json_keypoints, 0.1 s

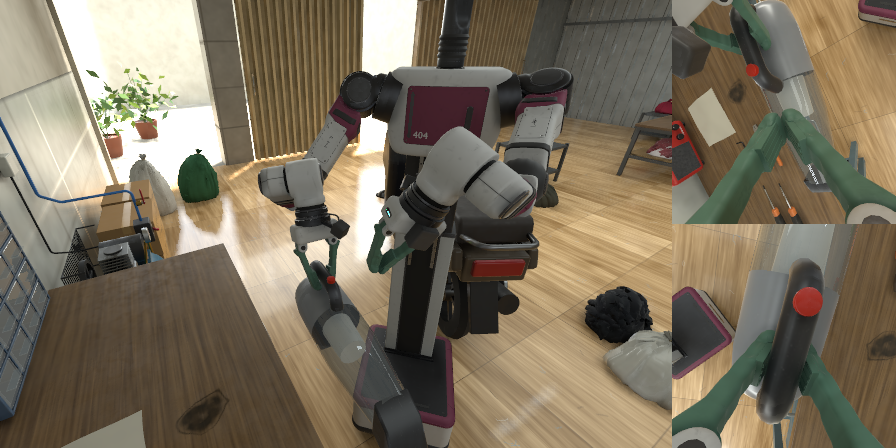R 465 -202 224, 25 21 -94, 66 -75 1, 12. L 517 -87 325, -6 -46 -89, -50 78 -37, 0. Camera 952 -36 639, -84 -24 -48, -26 96 -1
{"right": {"points": [434.2, -227.5, 337.6, 454.2, -190.3, 224.2, 475.4, -214.4, 224.5]}, "left": {"points": [523.5, -31.8, 431.2, 511.6, -78.8, 320.9, 521.6, -94.4, 328.3]}}

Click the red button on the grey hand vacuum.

{"right": {"points": [410.3, -274.8, 339.1, 436.2, -242.4, 226.0, 448.8, -257.9, 226.3]}, "left": {"points": [523.0, -16.3, 442.4, 500.3, -46.7, 324.7, 530.6, -93.7, 346.3]}}
